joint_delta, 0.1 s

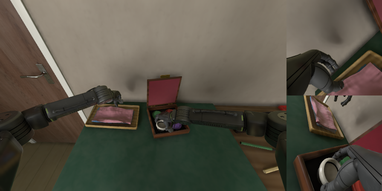R joints 78 46 -106 104 50 -35 40, 517 -110 41, 2 1 -100, 77 64 2, 64, tips 13 1 105, 20 77 105, 5 79 105, -8 35 47, -18 35 43. L joints 73 42 -85 95 39 -57 61, 626 157 123, 14 -1 -99, -99 10 -14, 30, tips 13 -18 105, 20 -61 105, 5 -61 105, -8 -33 56, -18 -32 50. Torso joints 707. Base. Head 0 41. Camera 139 0 605, 75 0 -66, 0 -100 0

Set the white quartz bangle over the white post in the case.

R489490487482477518516486t501513500i499494501m500495500r500500500l500499501 L501500500500501499500499t500500500i500500500r500500500l501500500 B500500500
